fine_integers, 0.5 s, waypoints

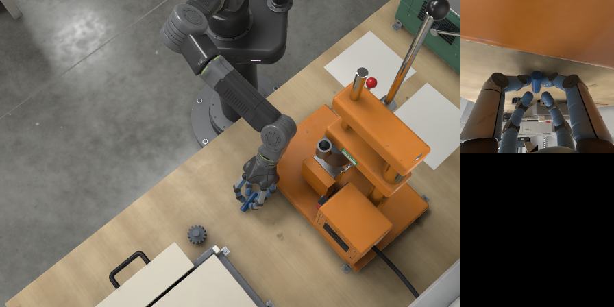R 653 126 25, 48 -28 -84, 87 31 39, 30, tips 0 -24 145, 21 0 145, 0 21 145, -21 0 145. Camera 1072 209 1496, -35 -10 -93, -9 99 -7
65268,12646,2457,15631,20300,1003,2966,0,-2423,14546,2101,11,14500,4,2143,14512,-2119,-20,14509

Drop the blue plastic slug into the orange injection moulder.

65268,12645,2244,15630,20300,1003,2092,0,-2026,14420,1482,44,14355,4,1677,14331,-1652,-20,14328
